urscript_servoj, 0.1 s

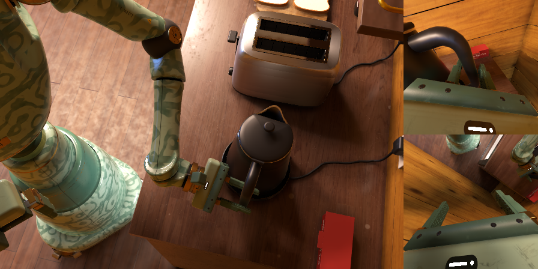R joints 117 6 -98 83 -98 108 -139, 411 25 437, -1 0 -100, 1 100 0, 109. L joints 19 40 -49 88 113 85 54, 514 411 122, 77 61 -19, 50 -76 -42, 37. Torso joints 531. Camera 645 218 1045, -33 19 -93, 53 85 -2
servoj([2.0487, 0.1099, -1.7035, 1.4501, -1.7085, 1.8857, -2.4342]) # right
rq_move(2) # right
servoj([0.3271, 0.6944, -0.8523, 1.5335, 1.9690, 1.4770, 0.9494]) # left
rq_move(170) # left
set_torso([0.531])

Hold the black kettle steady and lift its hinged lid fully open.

servoj([2.0513, 0.0759, -1.6681, 1.3785, -1.6644, 1.9197, -2.3799]) # right
rq_move(24) # right
servoj([0.3181, 0.7245, -0.8363, 1.5991, 1.9791, 1.5106, 0.8827]) # left
rq_move(255) # left
